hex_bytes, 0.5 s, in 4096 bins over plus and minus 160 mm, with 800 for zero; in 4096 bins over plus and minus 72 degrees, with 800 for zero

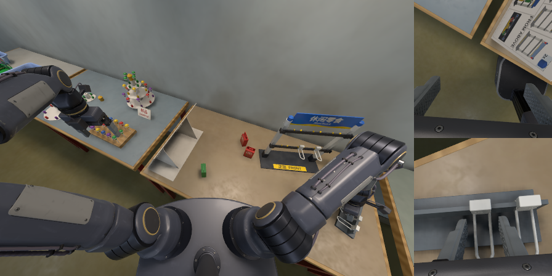R 720 786 88, 38 85 -37, -70 -1 -72, 40. L -411 429 327, 0 100 0, 100 0 0, 110. Base. Head 0 54. Camera 830, 0 81 58, 100 0 0

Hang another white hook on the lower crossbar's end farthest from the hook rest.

7FD7F983A8077F7804BC6800800800800800800000800800800800800
